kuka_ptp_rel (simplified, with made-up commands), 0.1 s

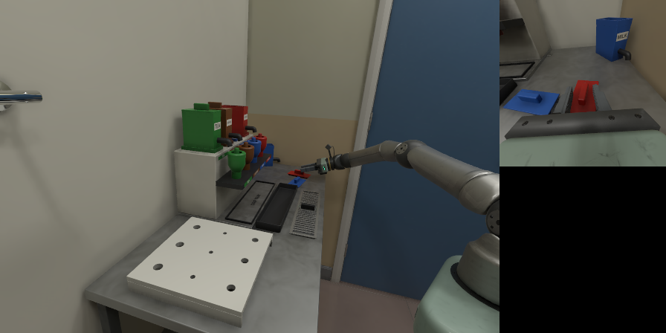R joints 43 79 25 41 57 55 -109, 802 -291 43, 79 53 -31, 56 -83 0, 38. Torso joints 407. Base. Camera 80 697 437, 72 -62 -31, -64 -77 3

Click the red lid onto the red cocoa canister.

PTP_REL {A1 -0.53, A2 0.95, A3 -0.07, A4 -1.32, A5 -0.13, A6 0.08, A7 0.28}
